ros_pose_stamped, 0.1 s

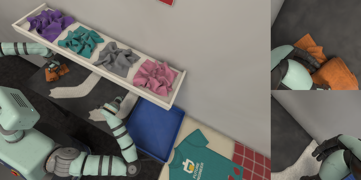R 524 -280 901, 8 1 -100, 100 0 8, 43, tips 13 12 104, 18 67 105, 3 68 105. L 527 252 854, -60 16 -78, -75 21 62, 36, tips 13 -15 104, 17 -64 105, 3 -64 105. Base. Camera 230 -444 1776, 45 12 -89, 46 -88 12
right_pose: {position: {x: 0.5241, y: -0.2798, z: 0.9015}, orientation: {x: 0.707, y: 0.706, z: 0.031, w: 0.028}}
right_gripper: {position: 0.0429}
right_thumb: {thumb_x: 0.0130, thumb_y: 0.0119, thumb_z: 0.1041}
right_index: {index_x: 0.0178, index_y: 0.0672, index_z: 0.1053}
right_middle: {middle_x: 0.0035, middle_y: 0.0675, middle_z: 0.1049}
left_pose: {position: {x: 0.5269, y: 0.2523, z: 0.8535}, orientation: {x: 0.571, y: -0.752, z: -0.259, w: 0.202}}
left_gripper: {position: 0.0363}
left_thumb: {thumb_x: 0.0128, thumb_y: -0.0150, thumb_z: 0.1045}
left_index: {index_x: 0.0174, index_y: -0.0640, index_z: 0.1051}
left_middle: {middle_x: 0.0033, middle_y: -0.0639, middle_z: 0.1051}
base: {forward: 0.0000, left: 0.0000, turn_left: 0.000}

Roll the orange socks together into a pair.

right_pose: {position: {x: 0.5238, y: -0.2795, z: 0.9017}, orientation: {x: 0.707, y: 0.706, z: 0.031, w: 0.028}}
right_gripper: {position: 0.0430}
right_thumb: {thumb_x: 0.0131, thumb_y: 0.0117, thumb_z: 0.1041}
right_index: {index_x: 0.0177, index_y: 0.0675, index_z: 0.1051}
left_pose: {position: {x: 0.5239, y: 0.2546, z: 0.8671}, orientation: {x: 0.573, y: -0.777, z: -0.207, w: 0.160}}
left_gripper: {position: 0.0421}
left_thumb: {thumb_x: 0.0128, thumb_y: -0.0103, thumb_z: 0.1045}
left_index: {index_x: 0.0174, index_y: -0.0686, index_z: 0.1051}
left_middle: {middle_x: 0.0033, middle_y: -0.0686, middle_z: 0.1051}
base: {forward: 0.0000, left: 0.0001, turn_left: 0.000}
